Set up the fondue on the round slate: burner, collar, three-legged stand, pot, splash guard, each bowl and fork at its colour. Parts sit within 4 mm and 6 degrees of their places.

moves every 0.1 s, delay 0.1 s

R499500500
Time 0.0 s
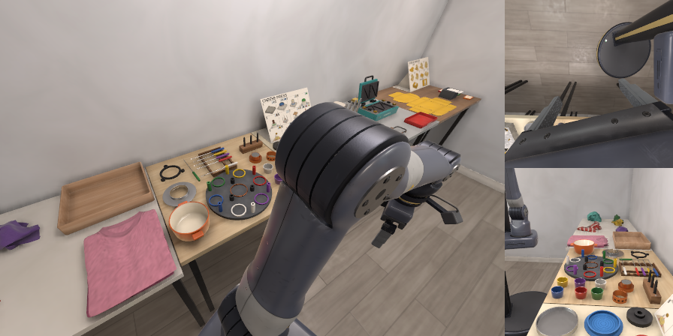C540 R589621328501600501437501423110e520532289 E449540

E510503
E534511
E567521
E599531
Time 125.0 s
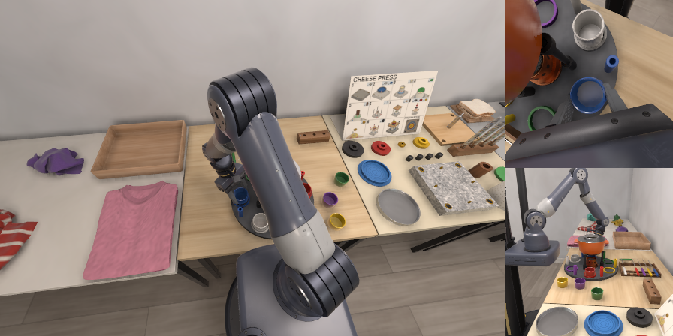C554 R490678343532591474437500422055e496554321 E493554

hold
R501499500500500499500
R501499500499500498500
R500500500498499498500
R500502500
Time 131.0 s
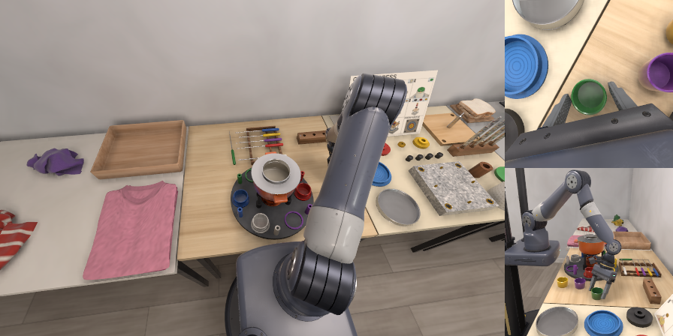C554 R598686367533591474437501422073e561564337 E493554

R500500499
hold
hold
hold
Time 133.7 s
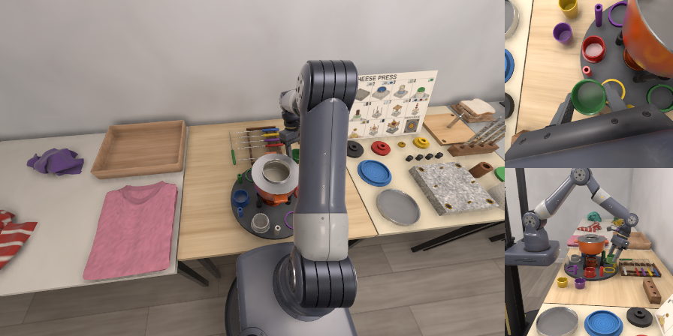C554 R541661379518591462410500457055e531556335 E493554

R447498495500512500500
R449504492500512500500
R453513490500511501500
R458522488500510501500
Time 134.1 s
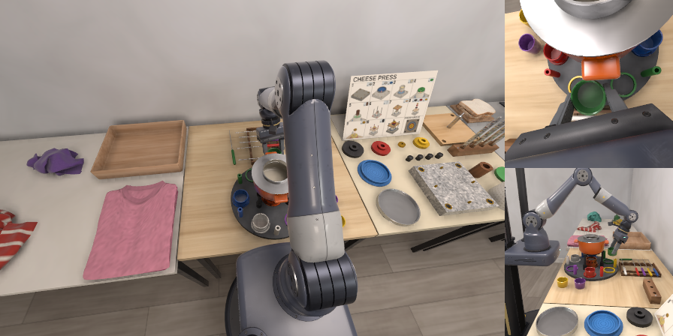C554 R518661377512591460404501473055e521558335 E493554

R467528488500509501500
R474532489501508500500
R483529491501506500500
R490522493500505501500
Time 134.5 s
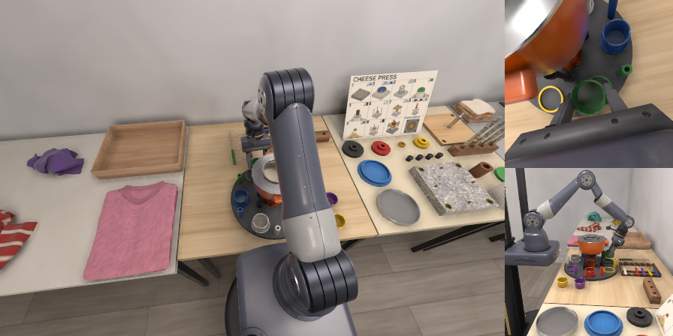C554 R504674373506591459401501486055e515563338 E493554

R496511496
R499503499
hold
hold
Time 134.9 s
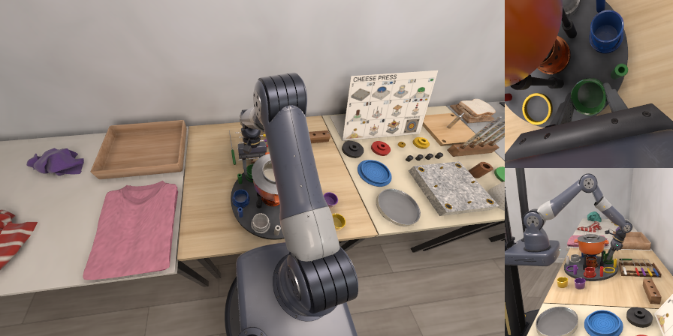C554 R502678372504591458401500489055e514565339 E493554

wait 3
R502498499
hold
R501499499
hold
hold
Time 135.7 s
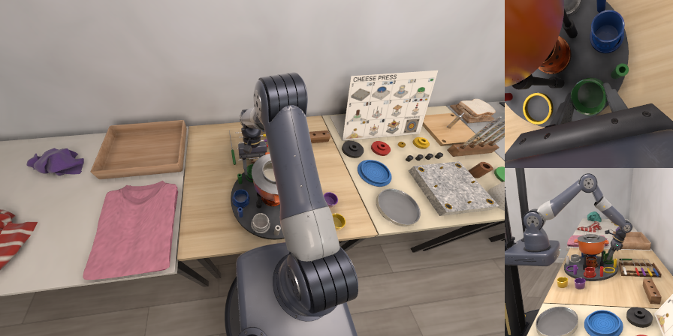C554 R502678372504591458401500489055e515565339 E493554

hold
R501501499
R501503499
R501504499
R500504499
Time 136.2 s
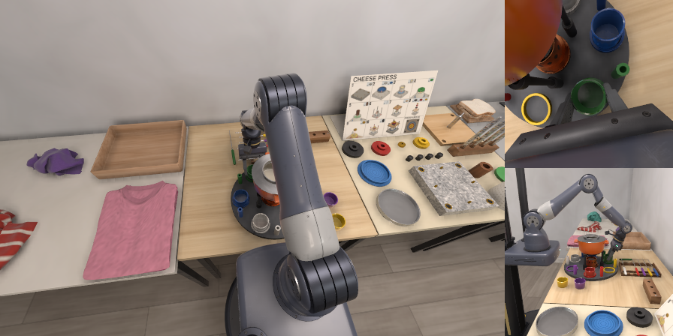C554 R502680372504591458401500489055e514566340 E493554

R500505499
R501505499
R501503500
hold
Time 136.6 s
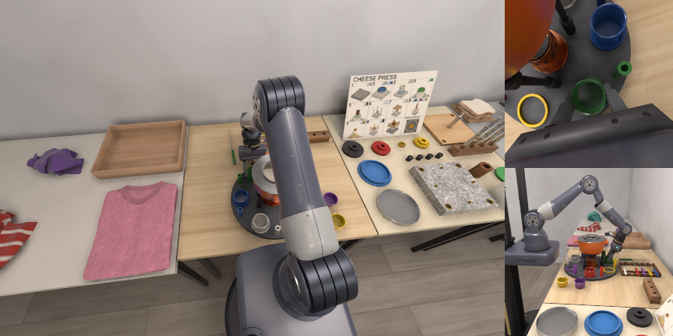C554 R502682372504591458401500489055e514567341 E493554

hold
hold
R501499498500500500513
hold
hold
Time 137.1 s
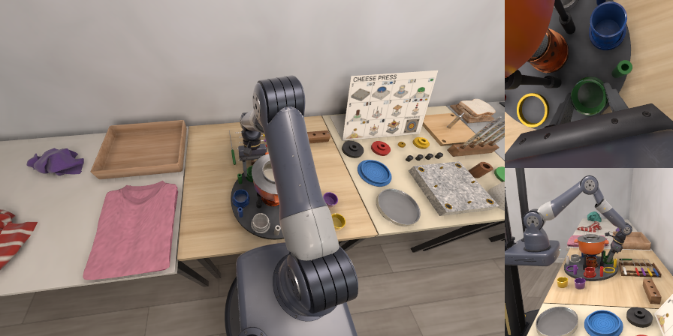C554 R502682372504591458401500489068e514567341 E493554

R500499500
hold
hold
hold
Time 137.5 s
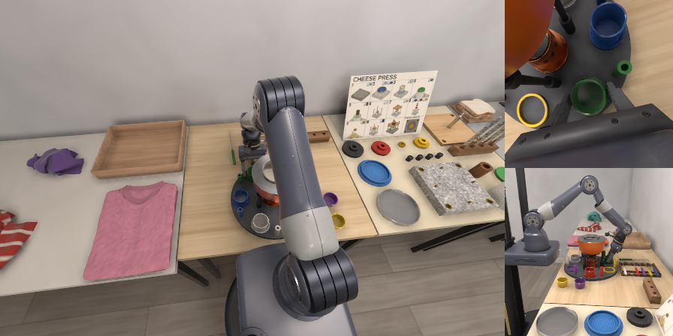C554 R502682372504591458401500489068e514567341 E493554

R500488502500502500500
R501475505499504501500
R510468505499507501500
R522468505498510501500
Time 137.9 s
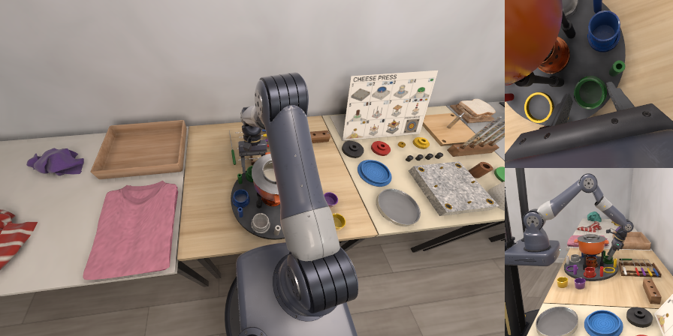C554 R505671374500590457400499497068e517563339 E493554

R534473502497513502500
R543479499497515502505
R548486494498517501500
R550491490497518501500
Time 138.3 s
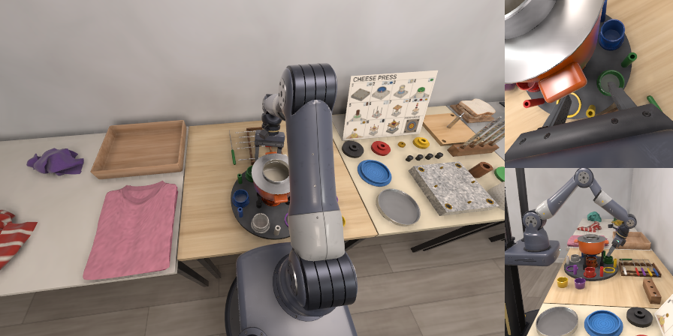C554 R523663373487588455402496521073e530557336 E493554

R552494485497519501500
R550498482497518501500
R549501478497519501500
R548504475497518501500
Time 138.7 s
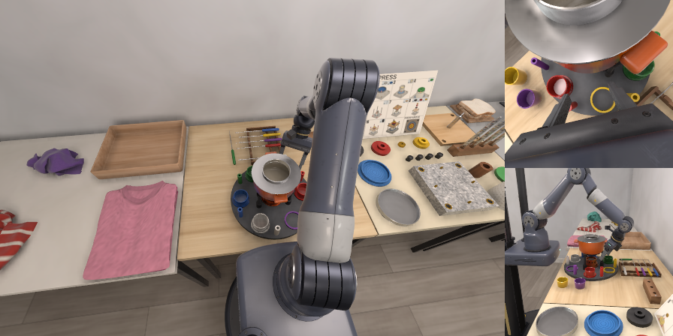C554 R542663366474586456411496545073e546554332 E493554

R546506473498517501500
R546509472497517501500
R544513473497516501500
R544516473497515500500
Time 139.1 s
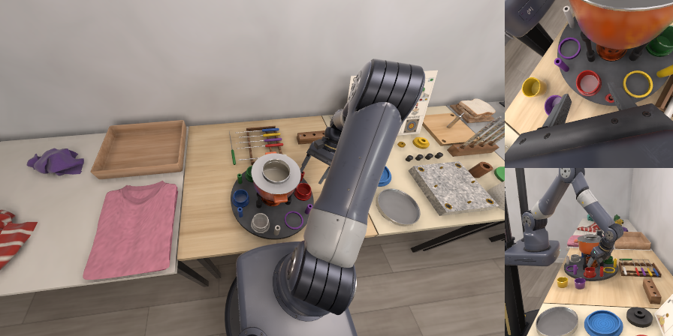C554 R564668353460584462427497569073e562554328 E493554

R539517474498513500500
R534518477498511500500
R526515483498508500500
R519511488498506499500
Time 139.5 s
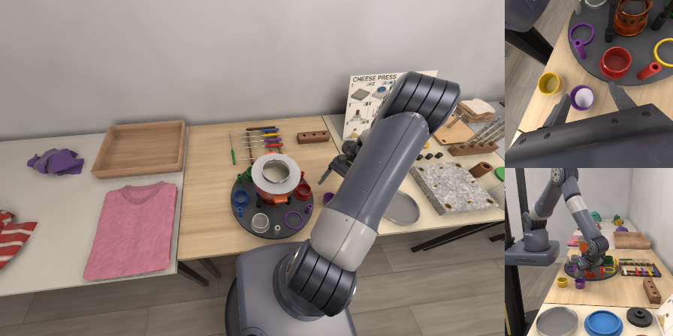C554 R577675345455582466438498578073e575559325 E493554

R510506493499504499500
hold
hold
hold
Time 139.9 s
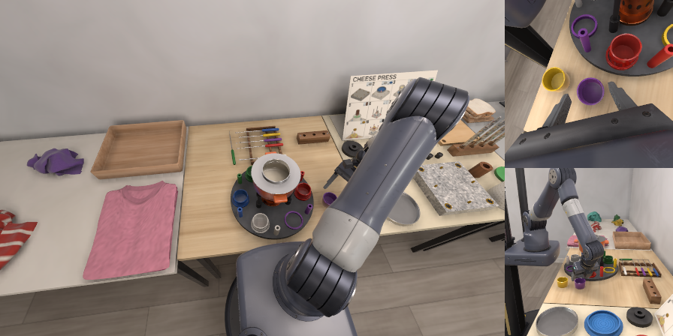C554 R580676343454582467441499581073e577560324 E493554

hold
hold
R499500500
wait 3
R497509498
R495517496
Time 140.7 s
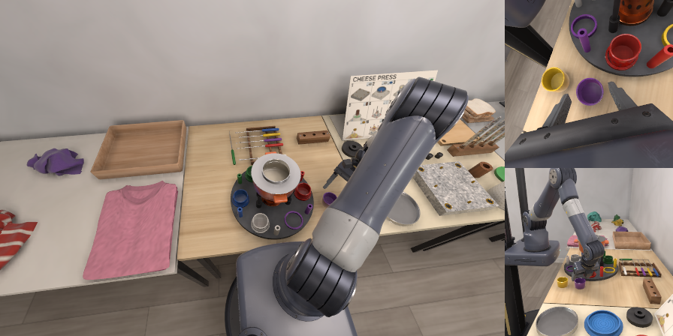C554 R579678344454582467441499580073e577561325 E493554

R494520495
R495517496
R496512497
R498506498
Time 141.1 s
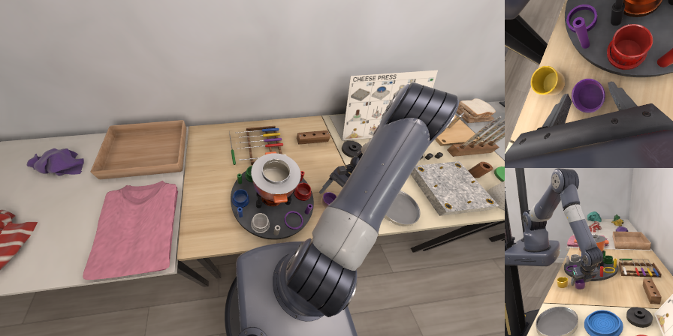C554 R577685342454582466440500580073e579565327 E493554

R499502499
hold
hold
R500500499500500500472
hold
